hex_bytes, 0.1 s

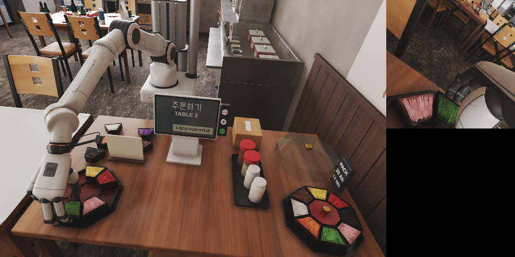R -368 672 439, 1 100 0, -7 0 -100, 51, tips 22 27 177, 34 99 178, 9 99 178, -14 60 80, -31 59 73. Base. Camera 719, 3 60 80, 100 -5 0

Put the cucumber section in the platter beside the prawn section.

7FF80480E800800800BD1800800800800800800800800800800800800800800800800800800
